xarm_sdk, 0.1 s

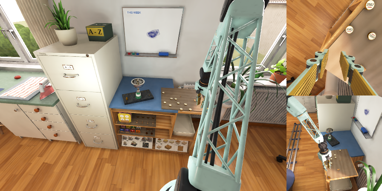R 460 -705 85, -1 -20 -98, 99 -11 1, 34. Base. Camera 53 164 817, 66 -42 -62, -54 -84 0
arm.set_servo_cartesian([459.5, -704.7, 84.8, 179.6, 11.6, 83.8])
arm.set_gripper_position(165)
base.move(0.0, 0.0, 0.0)

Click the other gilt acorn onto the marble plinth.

arm.set_servo_cartesian([432.3, -738.3, 81.8, 179.9, 17.6, 86.9])
base.move(-0.1, 0.0, 0.0)
